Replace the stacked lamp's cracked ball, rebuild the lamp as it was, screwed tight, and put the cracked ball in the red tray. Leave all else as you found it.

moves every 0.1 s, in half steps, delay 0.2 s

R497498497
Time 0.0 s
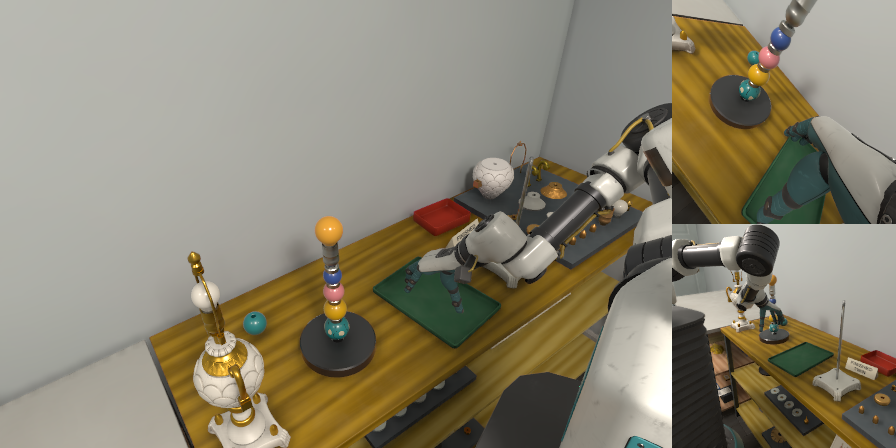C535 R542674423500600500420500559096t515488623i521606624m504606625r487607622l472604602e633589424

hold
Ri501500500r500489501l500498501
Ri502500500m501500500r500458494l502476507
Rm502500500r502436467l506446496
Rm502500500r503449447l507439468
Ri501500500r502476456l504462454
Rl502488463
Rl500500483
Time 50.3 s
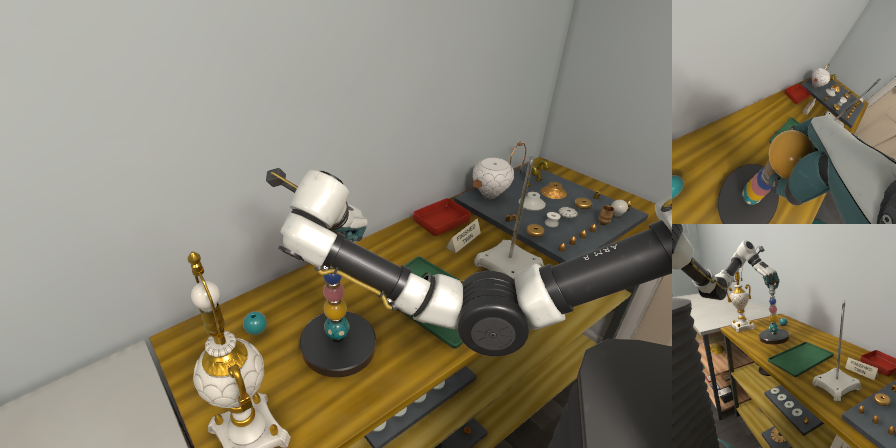C535 R489638426478597511546501589025t516527623i523567624m506567624r490540564l479539557e553629365

R503494506500400500500r500500497l500500498
R502496504500396500500l500500498
R499496504501396501500r500501497l500500498
R497496503500398503500
R497496503499400501500r500501498l500501498
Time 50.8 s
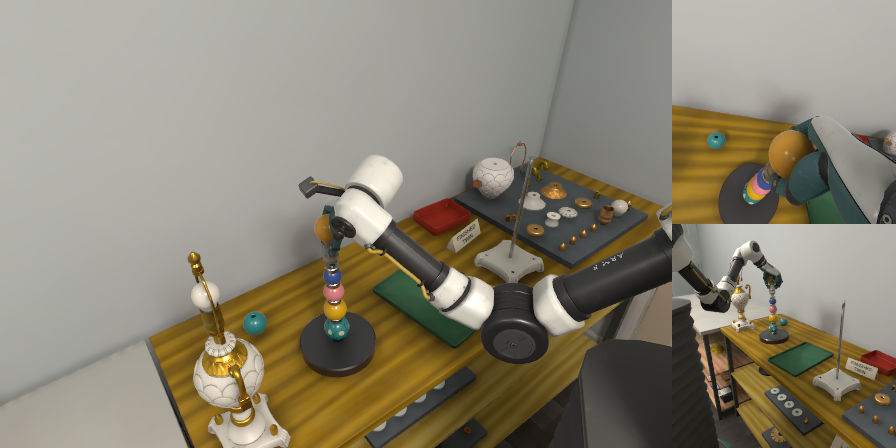C535 R490638426476597492471501596024t516527624i523566625m506566624r490540560l479540554e564638372

R496496502499400501500
R497496500499400501500r500501498
R496496499499400501500
R496496499499398501500l500501499
R497494497499406501500r499501499
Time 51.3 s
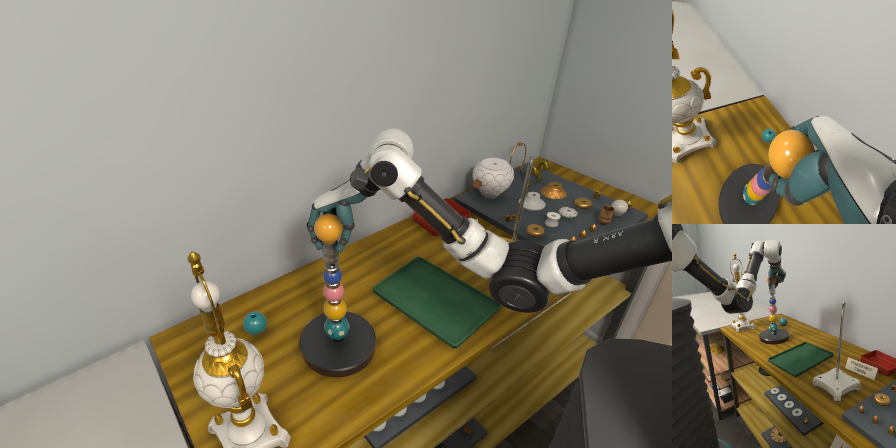C535 R489638426493597475405501532024t516527624i523566625m506566624r490541557l478541552e573634396

R496494496499416501500
R497494494499430501500
R500492494499444501500
R501490496501462501500
R501488496501476501500
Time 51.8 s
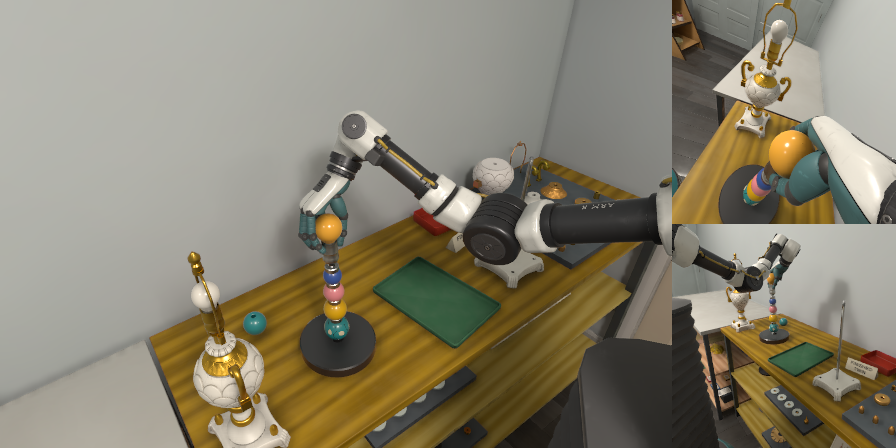C535 R489638426513596477412500452024t516527624i523566625m506566624r490542556l478542551e562615404

R501490496500488500500t500515496i499494498m500495497r500501500
Rt500513497i499495499m500495498
hold
hold
hold
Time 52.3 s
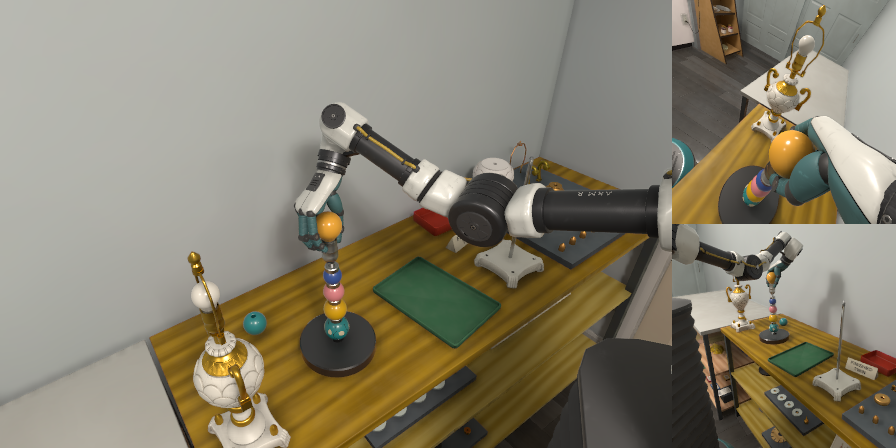C535 R489637426517596480424500435025t515527624i523566625m506567624r490543556l478542551e556607404

R504498496
R504500496
R504502496
R503502497
R501500496
R501498496
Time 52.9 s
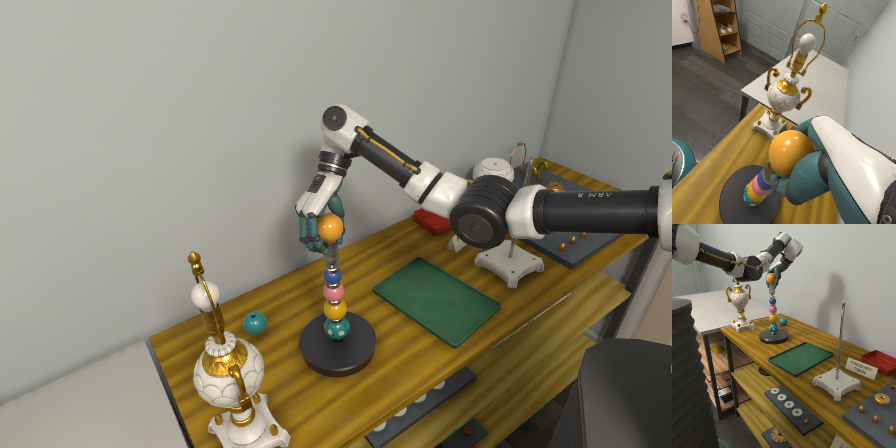C535 R489638426517596480424500435025t515526624i523566625m506567624r490543556l478542551e557608404

R501500496
R501500496500506500500
R503500497500516500500t501516496i499493498m499493498
R503500497500534500500t501518495i499492498m499492497
R504500498500552500500t501520494i499491497m500491497
R504500498500566500500m500492497
